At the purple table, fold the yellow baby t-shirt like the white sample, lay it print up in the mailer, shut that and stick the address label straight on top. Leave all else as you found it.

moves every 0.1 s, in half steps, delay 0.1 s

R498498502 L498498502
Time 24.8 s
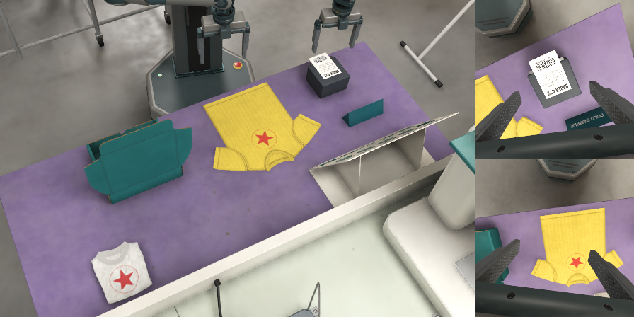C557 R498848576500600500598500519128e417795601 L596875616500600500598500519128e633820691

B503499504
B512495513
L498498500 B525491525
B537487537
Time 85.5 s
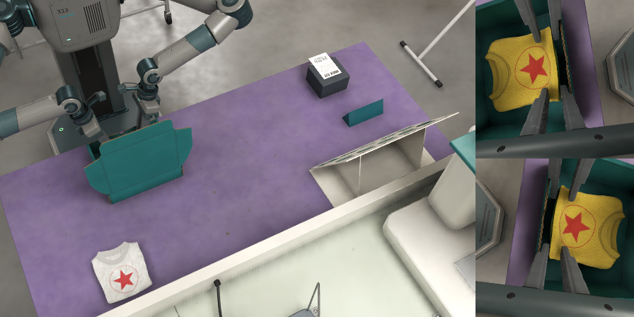C557 R403909527534594499544483412022e299857507 L427909539481594472456517588022e506819603

R500490498 L502490500
R498486500 L502486502
R496480500 L502480506500500500500
R492472500502500500500 L504472506502500500500
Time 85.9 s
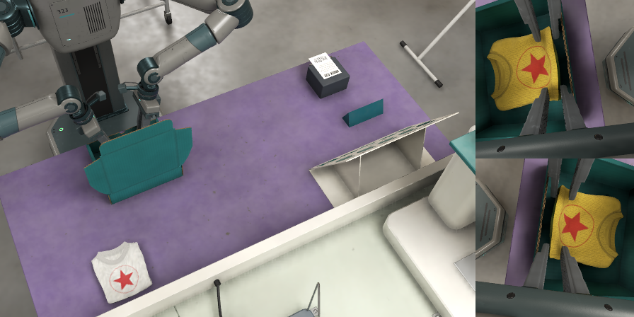C557 R403907527533594499544483412022e300856507 L427907539481594472456517588022e506818604

R490464500 L506464508504500502500
R490458500502500502503 L508458508504500502503
R488454500504500502500 L508456510
R488452498 L510454510504500502500
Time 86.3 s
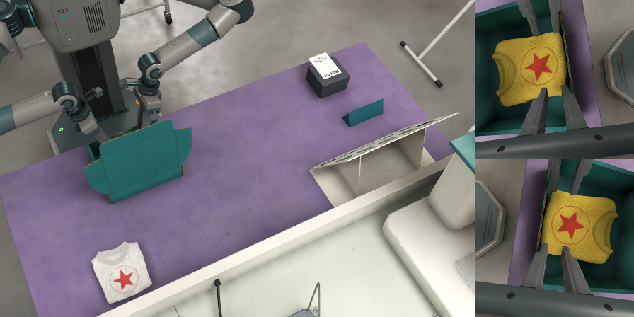C557 R402902526533594500544484412025e298853507 L429902540480595474456515588025e507815606

R488448492504500504500 L514448506504500502500e502474518
R488442486504500506500 L520442502506500500500e500468518
R485434476504500508500 L528432497508500498500
R485424468504500510503 L536424493512500496503
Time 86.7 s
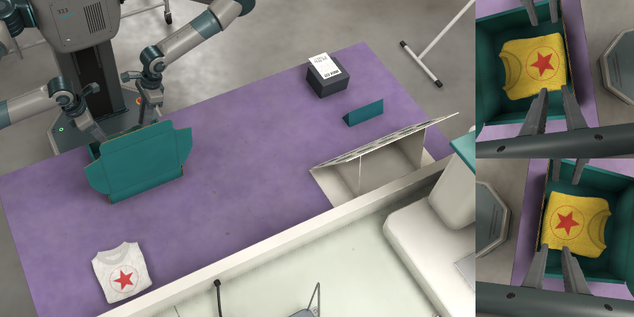C557 R399893525531595502545488411025e298848506 L431893540480595476456513589025e508811610

R485416458502500514500 L542416489514498496500
R485412454502500516500 L546412485516498494500
R485412450502502516500e528432499 L548414485516498494500
R485414452502502516500 L548416483514500494500e478462493
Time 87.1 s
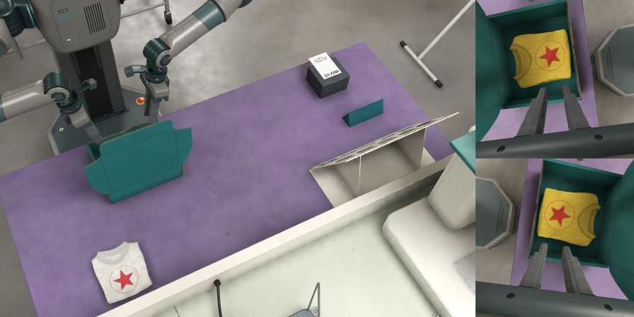C557 R397879517523597504546493411028e300839506 L439879538483597484455507589028e507804612

R487422454502502516500 L544424485514500494500
R489432462502500514503 L538430485512500494503
R491450470502500510500 L530448491508500494500
R493464478500500508500e518474502 L520464494506500496500
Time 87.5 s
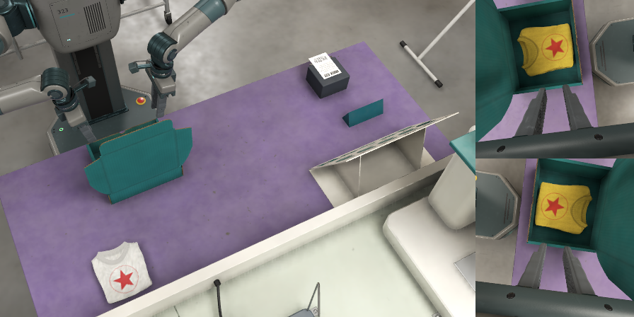C557 R395866510515599506545499411031e304828506 L446866535486599492455501589031e504798611

Re512480502 L510480498
L504490500
hold
hold
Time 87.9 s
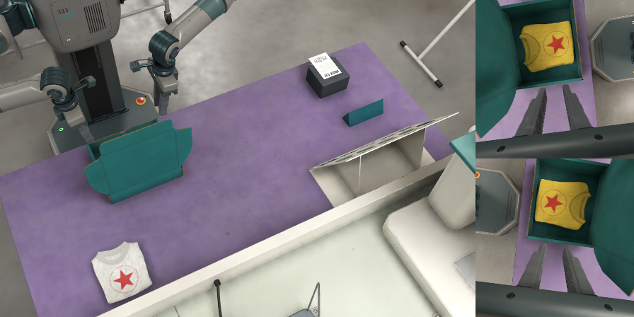C557 R394863507512599506545500411031e306824506 L448863534487599494455500590031e502796610

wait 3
R500490494e504488502 L506490496500500498500
R502480484498500502500e508474504 L514482490
R505466468498500504500e514454508 L525466477502500496500
R507456456496500506500e530452507 L533456469504500494500
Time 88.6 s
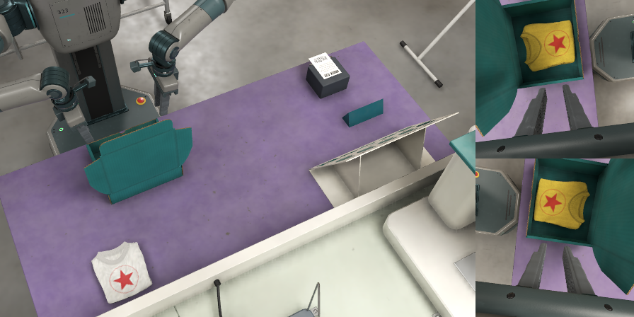C557 R394862506512599506545500411031e306822506 L449862533488599494455500589031e502796610

R511448444496500508500e534436513 L543448461504500492500
R510446438496500508500e542440513 L545446457504500490500
R510450438494500508500e540436517 L547452455504500490500
R513458442494500506500e542448515 L541460457
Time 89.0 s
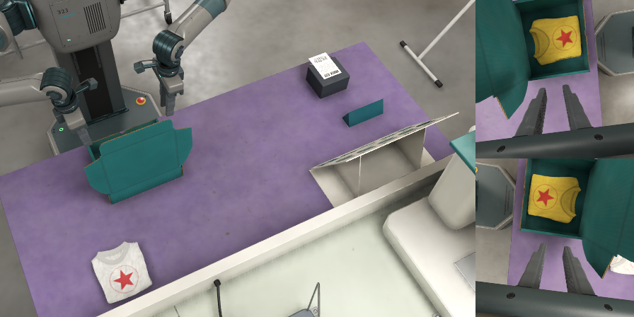C557 R396855497508600505545501411031e311812508 L456854527492600496455499589031e498793607

R513472444494500506500e544462513 L537474457502500492500
R515482448 L535482459502500494500
R517488450496500506500 L533490457502500492500
R519490450 L533492457502500494500
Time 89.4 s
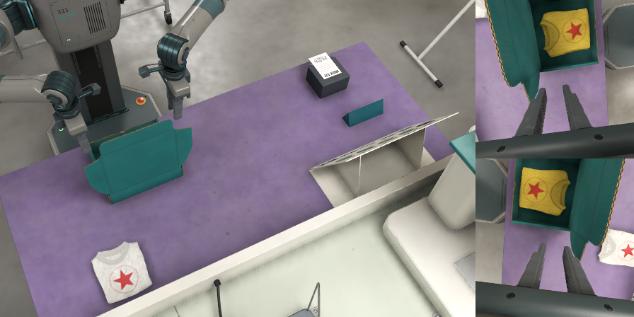C557 R398849487504600503545501411031e318805510 L462849519496600498455500590031e492792601

R519492454496500504500 L529494459502500494500
R515494458496500504500 L527494463
R511494468 L519494472500500496500
R507496478496500502500 L514494480500500496500
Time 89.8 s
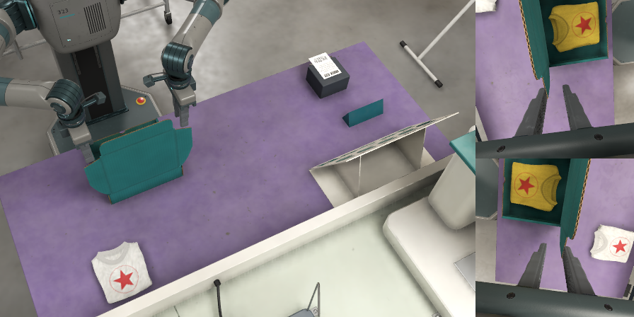C557 R401848478501600502545501411031e326804511 L468848512498600500455499590031e487793595

R504496490
hold
L500498502
R500498502
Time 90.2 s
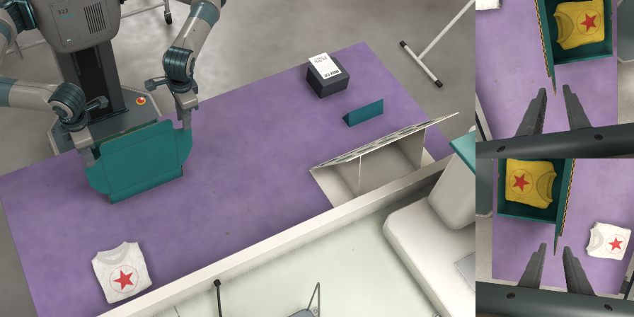C557 R402848475500600500545500411031e329804512 L469848509500600500455500590031e484793592

hold
hold
R500506500 L500506502
R498514500500500500493 L500514502500500500493
R498528500 L502528502
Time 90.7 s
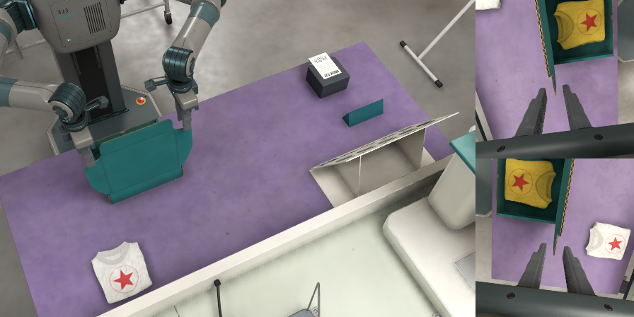C557 R403848475500600500545500411030e329804512 L469848509500600500455500590031e484793592

R498538500500500500494 L500538502500498500494
R500544502 L500544502
R498546502500500500494 L498546502500500500494
R498544504 L500546504
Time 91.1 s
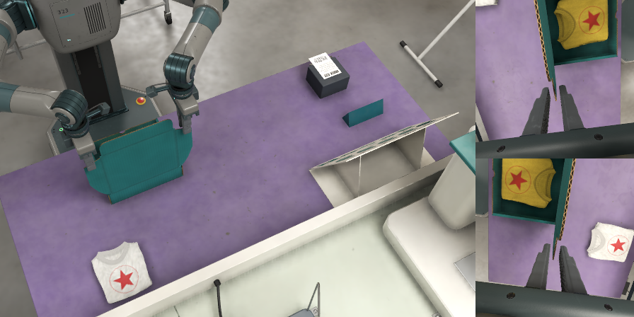C557 R402855475500600500545500411011e328807511 L470855509500600500455500589012e486796592

R498544502500500500496 L498544504500500500495
R500538502 L500536504
R500528502 L498526502e502514496
L500516502e498506496
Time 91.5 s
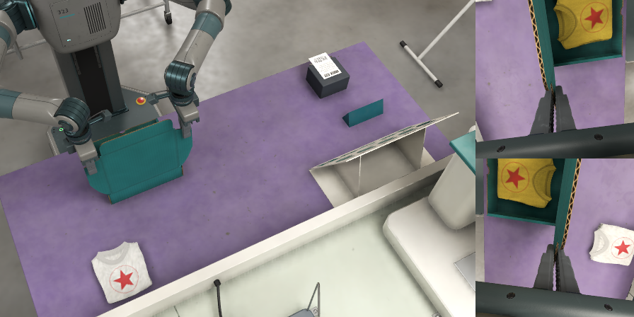C557 R403862475500600500545500411005e326811509 L470862509500600500455500589005e488800592

R498506504
R498500504500502500500 L498500504
R498498504500504500500 L498498504498496500500
R498498504500510500500 L498498504498492500500
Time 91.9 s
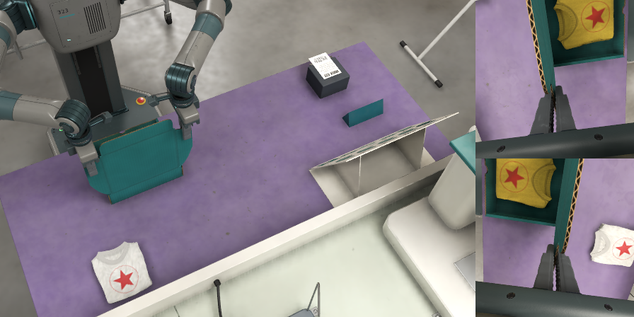C557 R402864475500600500545500411005e326812509 L470864509500600500455500589005e488800592

R498498506500514500500 L498498506500486500500
R496498508500520500500 L496498508500480500500
R496498510500524500500 L494498508500474500500
R496498510500532500500 L494498510500468500500
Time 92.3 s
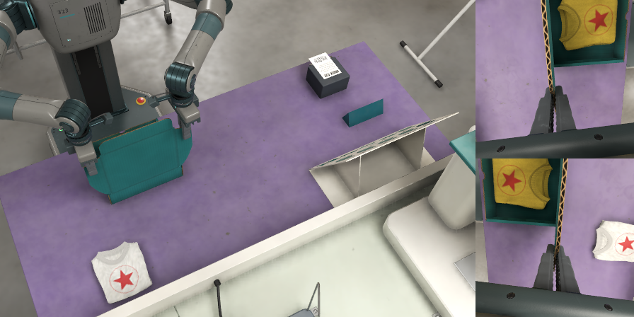C557 R402864475500600500537500407006e325812509 L469864509500600500447500585005e489799593

R496498512500536500500 L492498512500464500500
R496498514500542500500 L490498512500460500500
R496498516500544500500 L490498512500456500500
R498498518500546500500 L488496510500454500500
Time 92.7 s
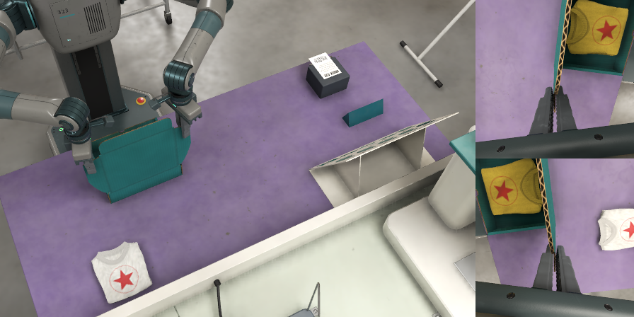C557 R402864477500600500516500401007e324812509 L468864511500600500430500572006e489798594

R500496518500548500500e504492502 L486496510500452500500
R502496518500548500500e504490504 L484498510500452500500
R504496520500548500500 L484498508500452500500
R504498520500548500500 L482498506500452500500
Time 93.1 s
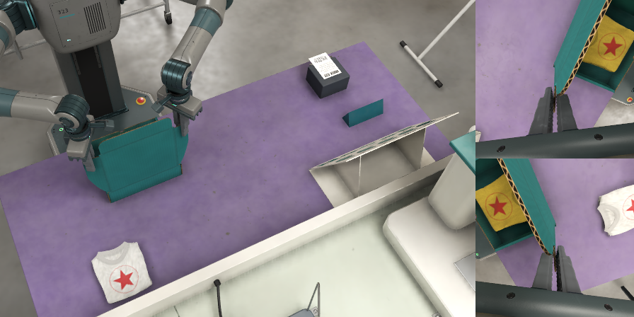C557 R401864479500600500488500401007e322810509 L467864513500600500413500550007e489796595

R506498520500548500500 L482496506498452500500
R506498518500548498500 L480498504498452500500
R508498518500548498500 L482496504498452500500e488486496
R508498516500548498500 L482498502500452502500e484486492
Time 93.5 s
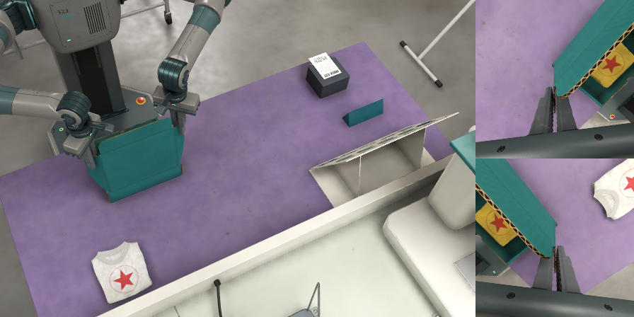C557 R402864482500600500461500408007e322809509 L465864513500600500403500524006e489794596

R510498516500548500500 L482496502500452500500e484488492
R510498516500548500500 L482498500500452500500e484492490
R512498516500548500500 L482498500498452500500
R512496514500548500500 L482498498498452500500
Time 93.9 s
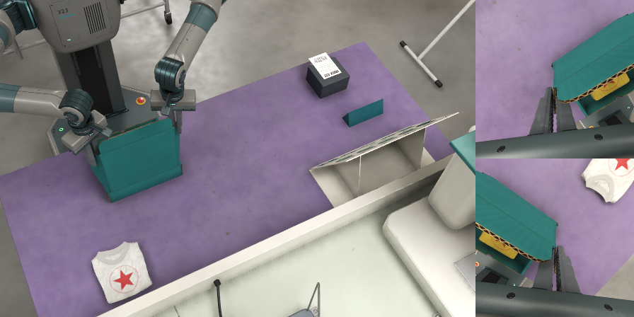C557 R403864484500600500437500423006e322808510 L462864514500600500400500495006e487792596

R512496514500548500500 L482498498500452500500
R514496514500548500500 L482498496500452500500
R514498512500548498500 L484498496500452500500
R514498512500548498500 L484498496500452500500
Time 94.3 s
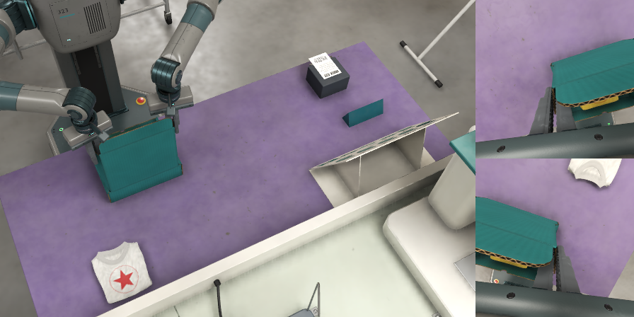C557 R405864485500600500418500443006e324806510 L460864513500600500405500468006e485790595

R514498510500548500500 L484498494500452500500
R514498510500548500500 L484498492500452500500
R514496508500546500500 L486498492498454500500
R514498506500544500500 L488498492498456500500
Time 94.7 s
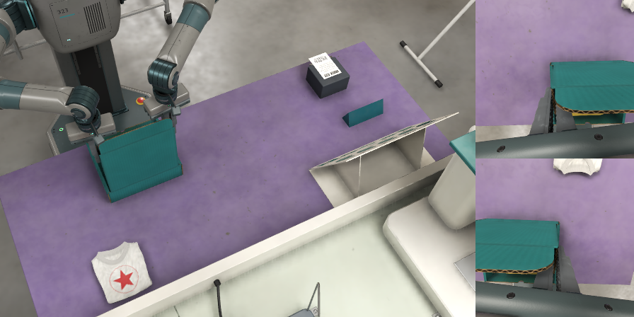C557 R407864487500600500405500469006e326805511 L457864512500600501418500442006e482788594

R514498506500542500500 L488498494498458500500
R514498506500538500500 L490498494500462500500e476494487
R512498504500532500500 L490498494500468500500e478496487
R508496504500526500500 L492498494500474500500
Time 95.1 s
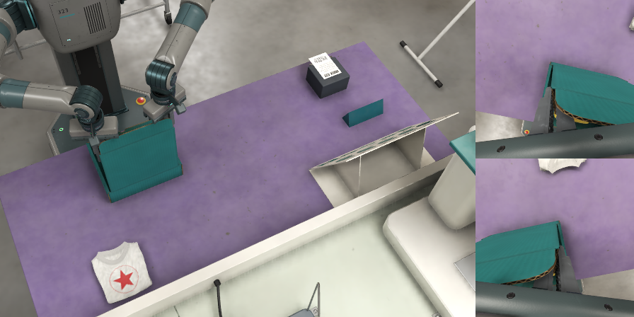C557 R409864487500600500400500492006e328805511 L456864511500600500435500424006e480787593

R506496504498520500500 L492498494500480500500
R506496504498514500500 L494498498500486500500
R506498504498510498500 L496498500500490500500
hold
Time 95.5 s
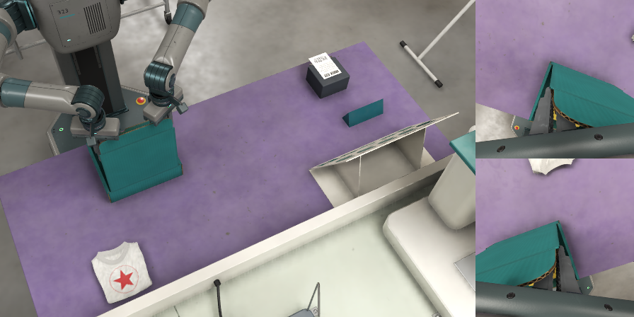C557 R410864487500600500400500504006e329804512 L455864510500600500444500417005e477786592

R502498502500502500500
hold
hold
hold
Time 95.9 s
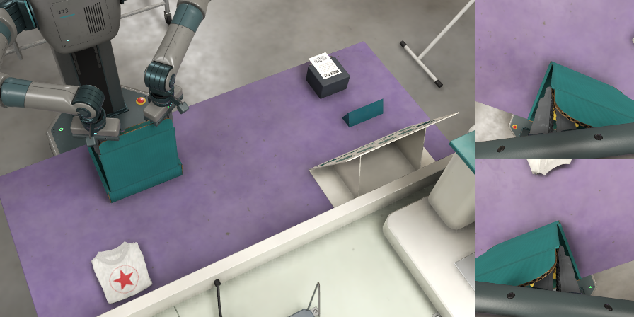C557 R410864487500600500400500506006e329804512 L455864510500600500446500416005e477785592

R496498504500492500506 L498498504500508500507
R494498506500484500514 L498498506498518500514
R490496506500474500500 L500498510498528500500
R490496504500468500507 L502498510500532500507
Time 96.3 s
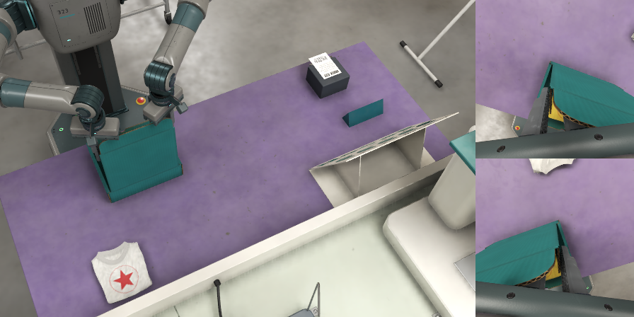C557 R410864487500600500400500501020e328804512 L455864510500600500441500419020e478786592

R490496502500464498500 L504498510500534500500
R490498500500466500505 L506498510500534500505
R490498500500468500500 L506498508500532500500
R492498502500474500500 L504498508500526500500
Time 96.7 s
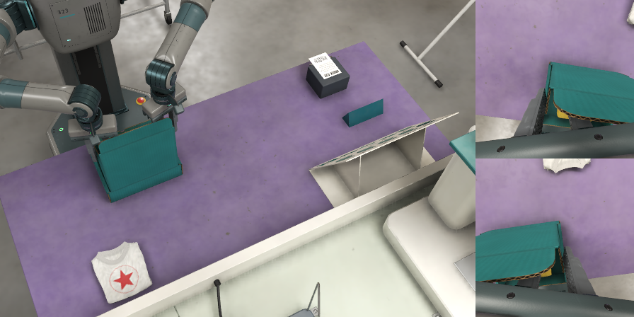C557 R408863487500600500402500481032e326805511 L456864512500600500426500433032e480787593

R494498502500482500500 L502498506500518500500
hold
hold
hold
